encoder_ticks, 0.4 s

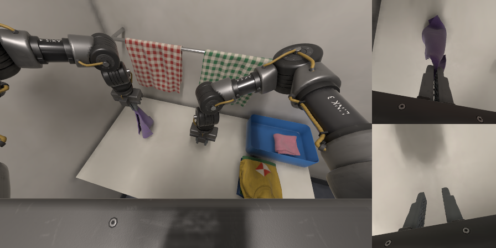R joints 88 9 -113 108 -68 -9 24, 422 -75 162, 0 0 -100, -27 -96 0, 28. L joints 101 31 -113 102 -70 -2 -29, 552 245 262, 13 3 -99, -15 -99 -4, 4. Torso joints 857. Base. Head 0 56. Camera 121 0 761, 56 0 -83, 0 -100 0
3049,2145,760,3279,1270,1945,2323,28,3197,2403,766,3206,1247,2030,1718,4,857,0,0,2048,2048,2685

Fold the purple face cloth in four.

3054,2145,763,3283,1268,1949,2327,28,3292,2347,751,3273,1247,2114,1795,0,853,0,0,2048,2048,2685
